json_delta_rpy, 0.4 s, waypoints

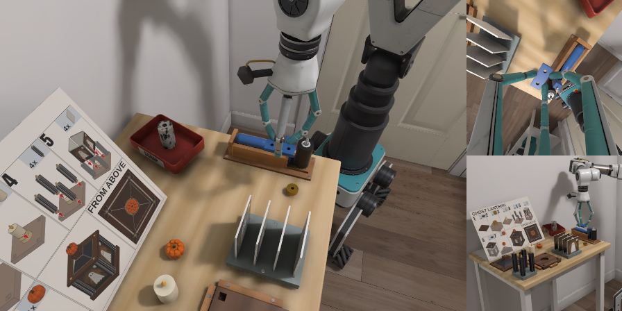R 542 -26 120, 4 1 -100, -93 -37 -4, 27, tips 0 -24 199, 15 10 198, -14 10 198. Base. Camera 934 174 598, -49 -41 -77, -64 77 0

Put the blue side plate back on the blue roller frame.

{"arm": {"position": {"x": -18.9, "y": 3.1, "z": -1.7}, "rotation": {"roll": 0.1, "pitch": 0.1, "yaw": 0.0}, "grip": 0.07, "thumb": {"thumb_x": 0.0, "thumb_y": 9.7, "thumb_z": -2.3}, "index": {"index_x": 0.7, "index_y": -6.4, "index_z": -0.9}, "middle": {"middle_x": 0.1, "middle_y": -6.8, "middle_z": -1.0}}, "base": {"forward": -0.1, "left": -0.1, "turn_left": 0.0}}
